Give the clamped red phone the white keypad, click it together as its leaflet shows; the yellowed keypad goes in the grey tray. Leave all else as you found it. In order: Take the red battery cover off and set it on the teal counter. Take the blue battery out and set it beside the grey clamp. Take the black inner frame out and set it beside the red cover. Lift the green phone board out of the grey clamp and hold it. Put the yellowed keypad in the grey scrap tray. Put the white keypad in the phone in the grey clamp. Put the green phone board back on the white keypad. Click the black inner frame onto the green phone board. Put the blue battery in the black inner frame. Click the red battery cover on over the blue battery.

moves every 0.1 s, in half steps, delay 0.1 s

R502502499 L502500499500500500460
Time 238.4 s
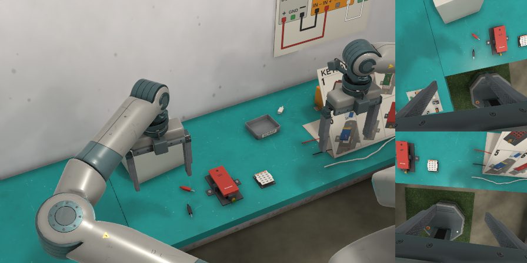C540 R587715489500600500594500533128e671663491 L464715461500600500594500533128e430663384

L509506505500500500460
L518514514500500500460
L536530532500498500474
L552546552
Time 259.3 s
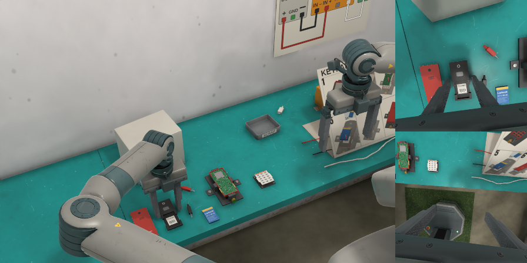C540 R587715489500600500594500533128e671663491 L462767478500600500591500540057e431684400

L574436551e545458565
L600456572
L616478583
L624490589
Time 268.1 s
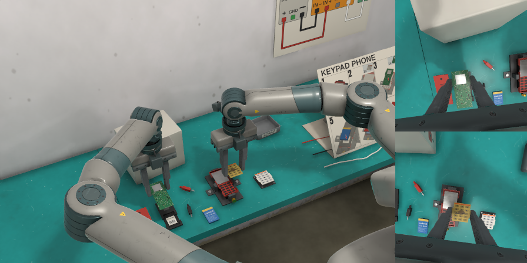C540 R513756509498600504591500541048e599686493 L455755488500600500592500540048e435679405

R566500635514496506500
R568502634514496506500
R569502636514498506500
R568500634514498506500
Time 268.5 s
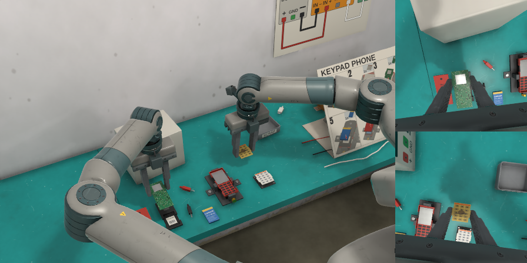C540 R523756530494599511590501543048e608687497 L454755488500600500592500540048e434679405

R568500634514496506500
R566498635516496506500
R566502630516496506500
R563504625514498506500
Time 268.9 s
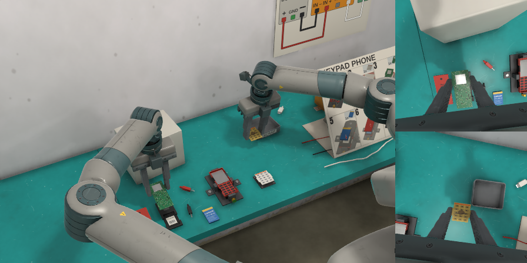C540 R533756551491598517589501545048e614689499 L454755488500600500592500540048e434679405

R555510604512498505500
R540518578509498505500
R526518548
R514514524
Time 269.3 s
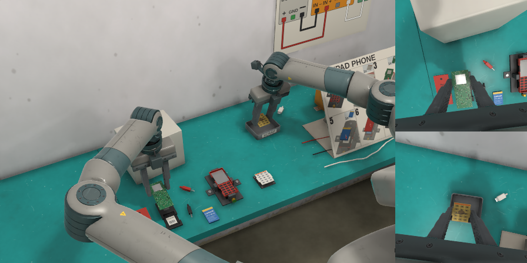C540 R541757569487597523589501546048e616692499 L455755488500600500592500540048e434679405

hold
hold
hold
hold
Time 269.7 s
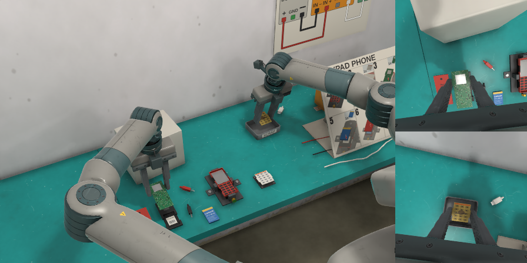C540 R542759572487596524589500546048e616693499 L454755488500600500592500540048e434679405

R504512494
R504524489500502500500
R504538489
R503546492
R502544495
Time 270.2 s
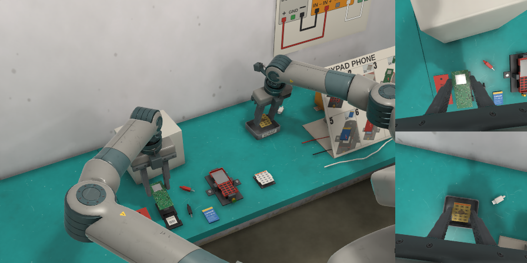C540 R542762571487596524589500546048e617695500 L454755488500600500592500540048e434679405

R503534496
hold
R503510496
R504504498
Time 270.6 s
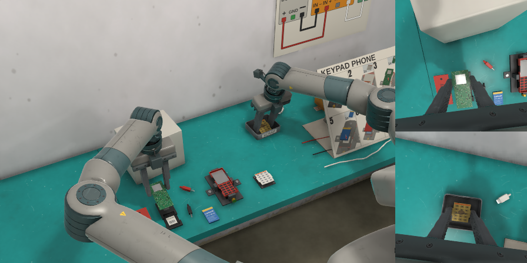C540 R542767571487596524589500546048e617698500 L454755488500600500592500540048e434679405

hold
hold
hold
R503500496500500500510
R503500496500500500507
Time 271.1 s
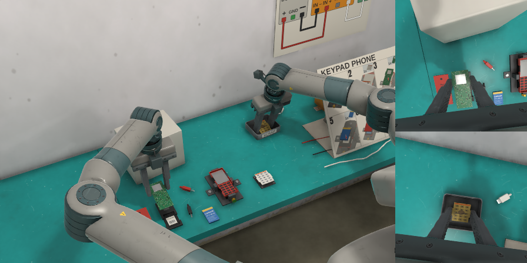C540 R542768571487596524589500546048e617698500 L454755488500600500592500540048e434679405

hold
hold
R504498498
R502484499
R503468496
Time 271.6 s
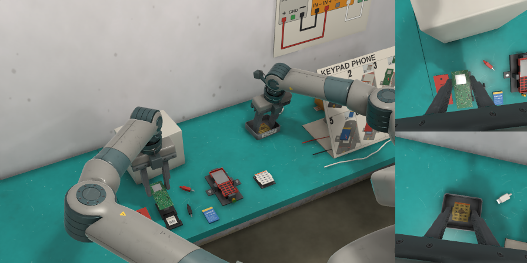C540 R542768571488596524589500546055e617698500 L454755488500600500592500540048e434679405

R502446486
R499436467497502499500
R497442430494502496500e516454501
R492460393488504495500e522456500
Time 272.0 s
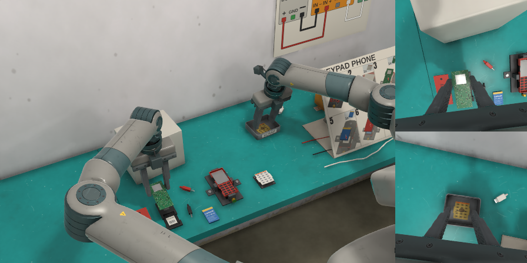C540 R542761569488596524589500545055e618694500 L454755488500600500592500540048e434679405

R490480362483504493500
R490492347480504492500
R489498341480504490500
R487500337480504490500
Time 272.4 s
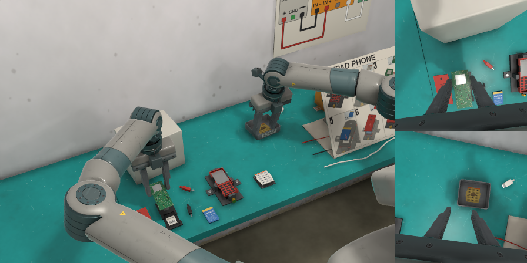C540 R541756551491598518590500544055e623688500 L454755488500600500592500540048e434678405

R487502337480504490500
R488504339478504491500
R491518349480504492500
R490532367483504493500e483506497
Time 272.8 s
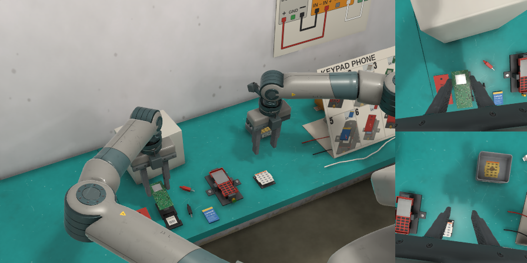C540 R538756527496600509591500542055e624685500 L454755488500600500592500540048e434678405

R495546402487502495500
R497548439
R501536470
hold
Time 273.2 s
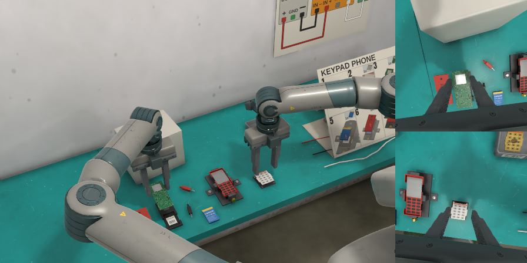C540 R537761510499600502592500540055e622687500 L454755488500600500592500540048e434679405

R502510495
R501504497
hold
hold
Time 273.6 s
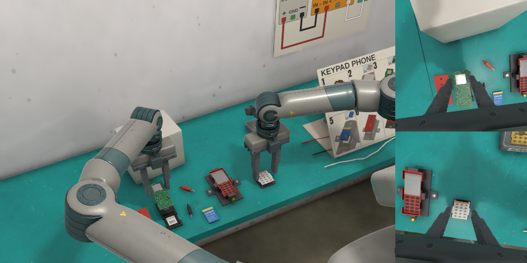C540 R537764509500600500592500540055e622688500 L454755488500600500592500540048e434679405

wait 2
R502510499
R502520499
R502526499
R502524499
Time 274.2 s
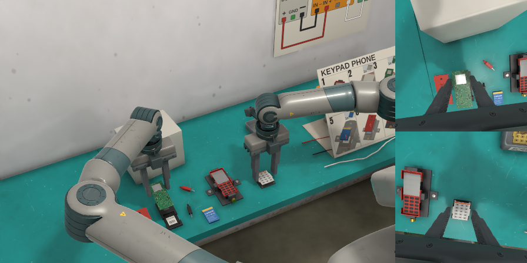C540 R537766509499600500592500540055e622689500 L454755488500600500592500540048e434679405

R504516498
R504510498
hold
hold
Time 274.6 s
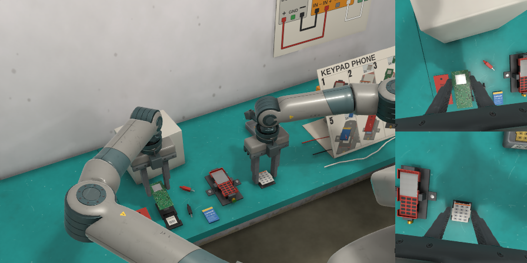C540 R537768509499600500592500540055e622691500 L454755488500600500592500540048e434679405

hold
R502500499500502500497
R502500499500502500496
hold
R502500499500500500497
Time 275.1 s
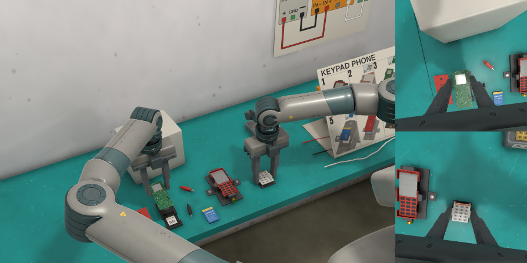C540 R537768509500600500592500540051e621691500 L454755488500600500592500540048e434679405

hold
R504502498500500500497
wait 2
R502498499500500500496
R502488499500500500508
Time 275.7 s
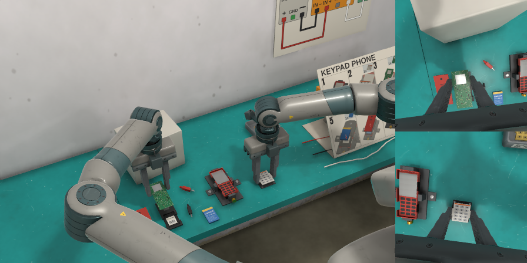C540 R537768509500600500592500540048e621691500 L454755488500600500592500540048e434679405

R498472496
R485450492
R467434483
R437438471499500503500
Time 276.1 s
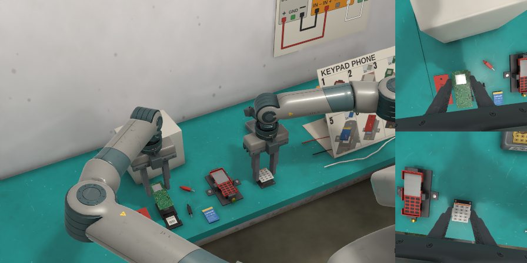C540 R536764508500600500592500540048e621689500 L455755488500600500592500540048e434679405

R411454459497500504500
R392476453498500505500
R384492450498500505500
R391510451499500507500
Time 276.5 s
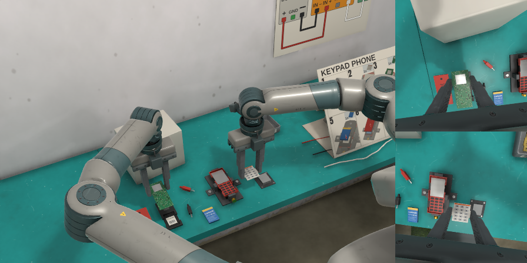C540 R522756503498600499592502539048e610685497 L454755488500600500592500540048e434679405

R406524459
R437532471
R463534483500500504500
R485526492
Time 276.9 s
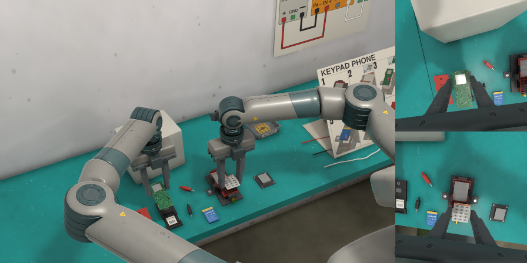C540 R508760496496600498592504539048e597688492 L454755488500600500592500540048e434679405

hold
R501506497
hold
hold
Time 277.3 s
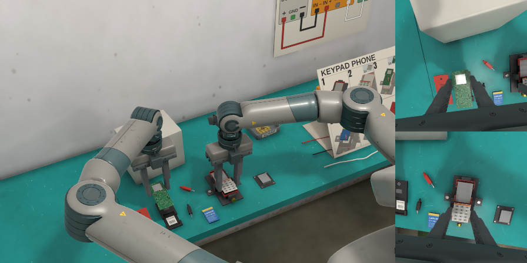C540 R507762496495600498592505539048e595690492 L455755488500600500592500540048e435679405

hold
R504502500498500501509
R504506500499500503500
hold
R503508501
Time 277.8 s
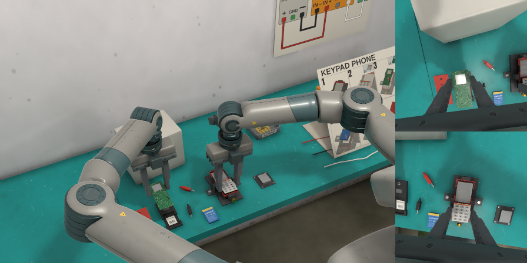C540 R507762496495600498592506539049e596690492 L454755488500600500592500540048e435679405

R502506499
R499506498
hold
R501504497
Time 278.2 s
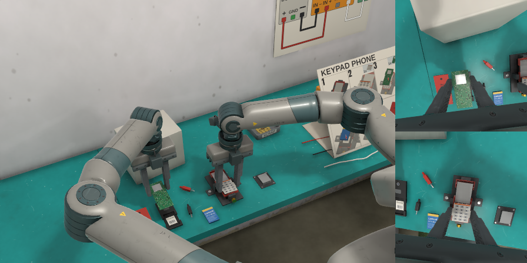C540 R507763496494600498592506539049e596691492 L454755488500600500592500540048e435679405

R504506498501500497500
R504508498502500495500
R504510498503500492500
R502510499505500491500
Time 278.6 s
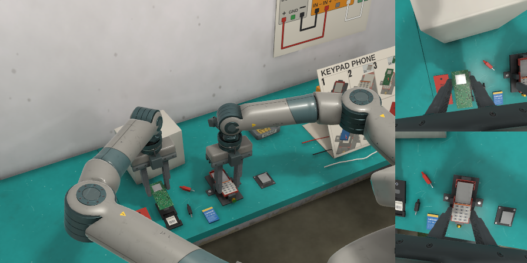C540 R507764496496600498592505539049e595691492 L454755488500600500592500540048e434679405

hold
hold
hold
hold
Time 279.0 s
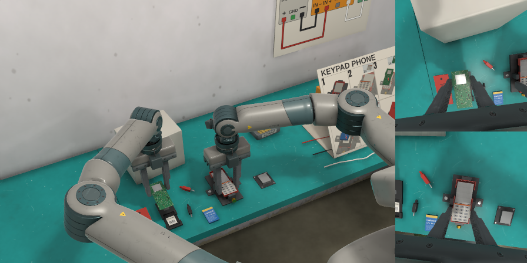C540 R507765496499600500592501540049e592691491 L454755488500600500592500540048e435679405

R504504498500500500510
R504502498500500500507
hold
R502500499
R502492499
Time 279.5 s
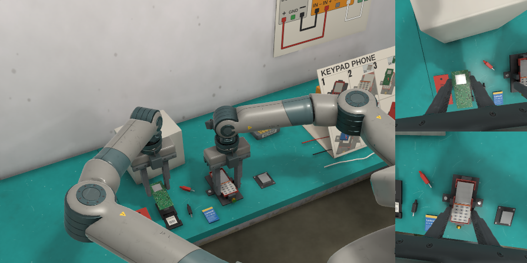C540 R507765496499600500592501540056e592691491 L454755488500600500592500540048e435679405

R502480499
R507458501
R518434505
R541424516e536448509 L510500502
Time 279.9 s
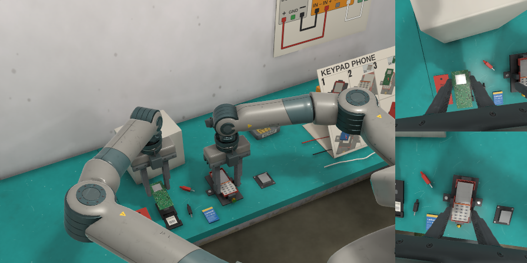C540 R507763496499600500592501540056e593690491 L454755488500600500592500540048e435679405

R575430530 L523500506
R605450542 L545500516
R628472553 L571502527502500499500
R637488558 L594504537501500497500
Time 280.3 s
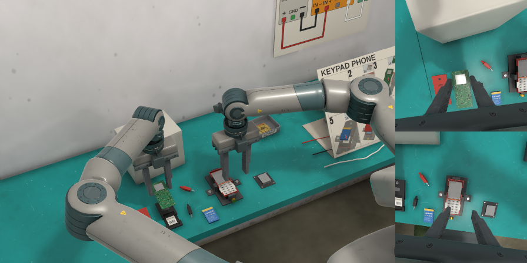C540 R515752500499600500592501540056e602682494 L457755489500600500592500540048e435678407

R642496558499500498500 L611504544e546496567
R639500557 L619504548502502495500e554494574
R635500554 L626504552
R619500547 L627504551502500495500
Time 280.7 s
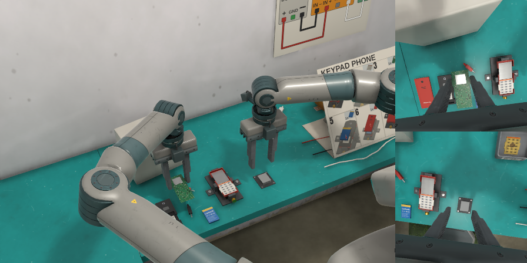C540 R536750509499600500592501540056e622682499 L472755495501600500592499540048e441678416

R594500537 L627506551503500496500
R563502525 L621512548503500496500
R535502512 L608524543503500496500e561510566
L583532533
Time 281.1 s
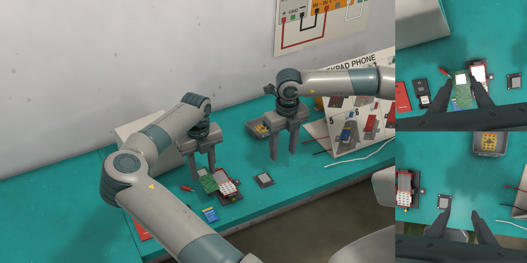C540 R552750516499600500592501540056e636682501 L491756504503600501592496540048e451678427

L552536519
L526532507
hold
hold
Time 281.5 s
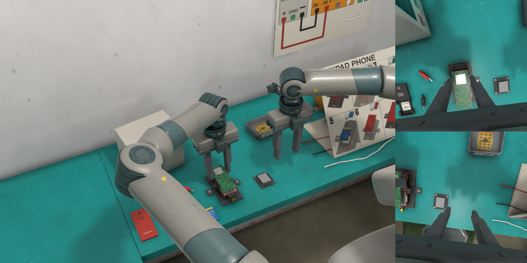C540 R554750517500600500592501540056e638682501 L501761508504600502592495540048e456680434

L502504499
hold
hold
hold
hold
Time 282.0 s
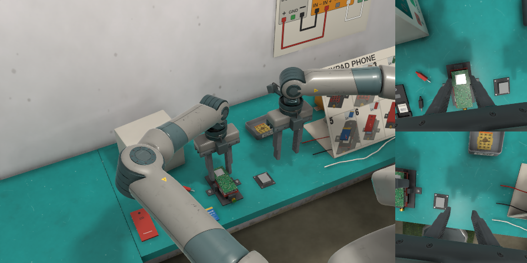C540 R554750517500600500592500540056e638682501 L502762508505600502592495540048e457681434

R499502498 L499500498
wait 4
R501500497 L498502496500498500509
L498506496
hold
L501508497
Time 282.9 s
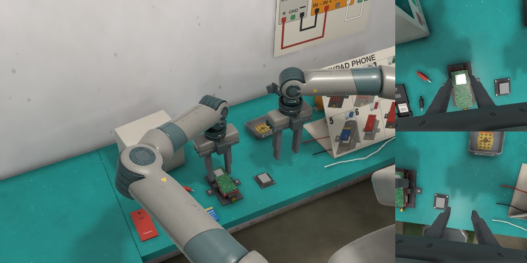C540 R554750517500600500592500540056e638682501 L501762508505600502591495541048e456681434

hold
L504506498
hold
L504506498
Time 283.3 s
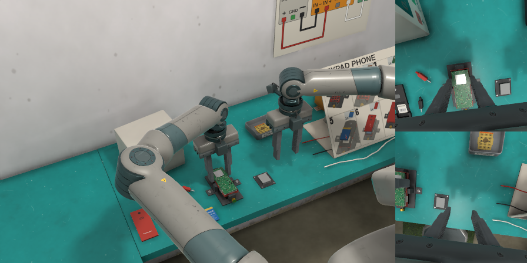C540 R554750516500600500592500540056e638682501 L501763508505600502591495541048e456681434

L502506499499500503500
L501508497498500505500
L501508497497500508500
L501510497497500508500
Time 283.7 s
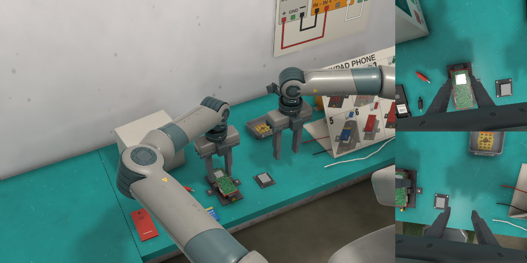C540 R554750516500600500592500540056e638682501 L501764508503600501591496541048e457682434

hold
hold
hold
L500502500500500500510
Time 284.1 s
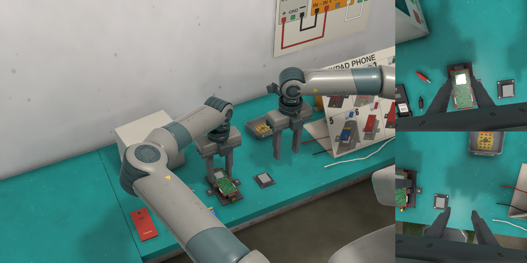C540 R554750517500600500592500540056e638682501 L501765508500600500591500541048e459681436

hold
L500500500
L501484497
L496468493
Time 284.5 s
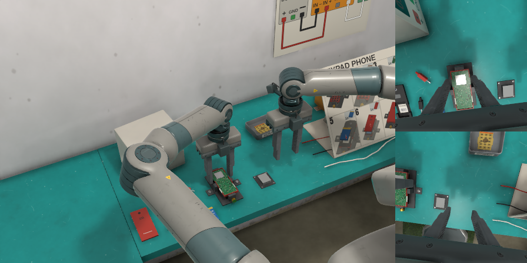C540 R554750517500600500592500540056e638682501 L501765508500600500591500541058e459682436

L473452477
L446448457e460466455
L417460436
L397476421
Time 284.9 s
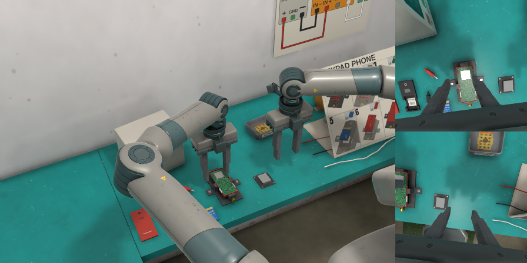C540 R554750517500600500592501540056e638682501 L497758505500600500591500541058e456678433

L386490413
L383498410e420502401
L383502410e426504398
L385508411e433506399
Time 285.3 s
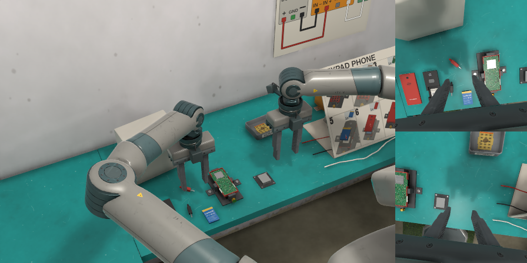C540 R553750516500600500592500540056e638682501 L480756492500600501591499540058e443677418

L399526420
L414544433
L442554455
L467554474498502501500
